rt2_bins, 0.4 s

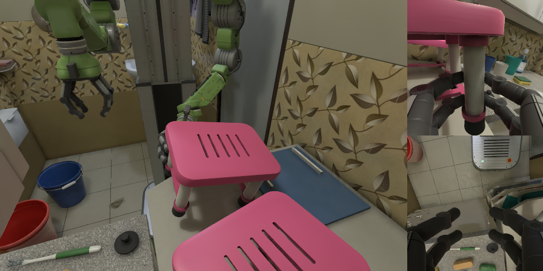R 334 -203 232, 0 0 -100, 0 100 0, 39, tips 18 -28 147, 18 27 146, -18 27 146, -18 -27 146. L 448 0 133, 96 -29 -3, -28 -93 22, 20, tips 19 16 145, 18 -20 146, -18 -19 145, -18 17 145. Base. Camera 901 2 487, -82 15 -55, 18 98 -1

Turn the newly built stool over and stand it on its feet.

0 128 128 128 128 128 128 174 128 128 128 128 128 128 128 128 128 128 128 128 131 129 89 159 114 125 244 128 128 128 128 128 128 128 128 128 128 128 128 128 128 128
